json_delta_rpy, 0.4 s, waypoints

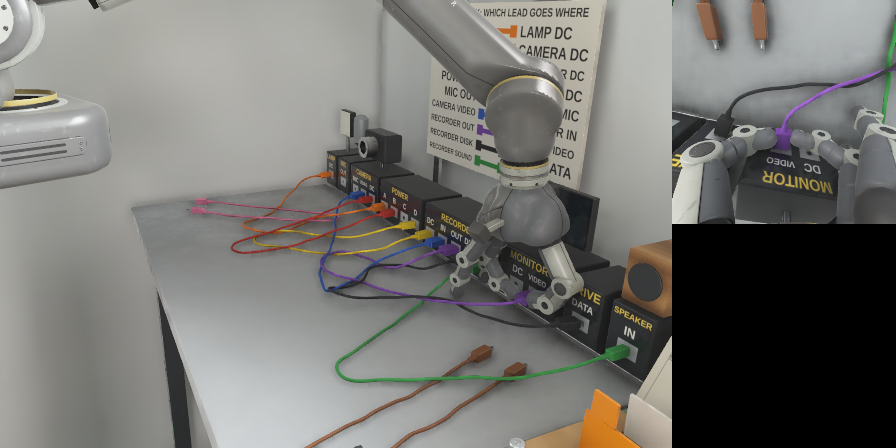R 561 -449 893, 12 -4 -99, 10 99 -2, 15, tips 0 -21 157, 30 95 176, 0 17 160, -30 94 176. Base. Camera -113 -824 1267, 62 71 -34, 75 -66 0

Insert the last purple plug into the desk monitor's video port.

{"arm": {"position": {"x": 1.1, "y": 0.7, "z": -0.2}, "rotation": {"roll": -0.1, "pitch": 0.2, "yaw": 0.3}, "grip": 0.13, "thumb": {"thumb_x": 0.0, "thumb_y": -3.2, "thumb_z": 0.4}, "index": {"index_x": 0.0, "index_y": -0.4, "index_z": -0.5}, "middle": {"middle_x": 0.0, "middle_y": 2.9, "middle_z": 0.4}, "ring": {"ring_x": 0.0, "ring_y": 0.5, "ring_z": 0.2}}, "base": {"forward": 0.2, "left": 0.0, "turn_left": 0.0}}
